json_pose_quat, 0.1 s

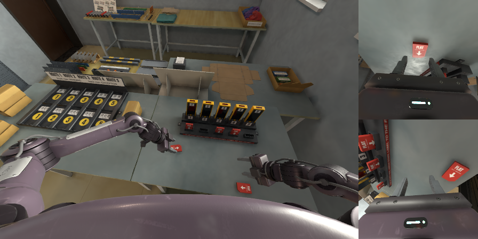R 300 -298 938, 37 34 -87, -85 -26 -46, 58. L 420 29 902, 7 -50 -86, 99 14 0, 58. Base. Head 0 54. Camera 126 -1 1550, 59 0 -81, 0 -100 0
{"right": {"position": [0.300, -0.298, 0.938], "rotation": [0.251, -0.793, 0.552, -0.055], "gripper": 0.058}, "left": {"position": [0.420, 0.029, 0.902], "rotation": [0.196, 0.634, 0.728, -0.171], "gripper": 0.058}, "base": [0.000, 0.000, 0.000], "head": [0.000, 0.943]}

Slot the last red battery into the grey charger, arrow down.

{"right": {"position": [0.261, -0.313, 0.926], "rotation": [0.237, -0.730, 0.638, 0.058]}, "left": {"position": [0.421, 0.029, 0.902]}}
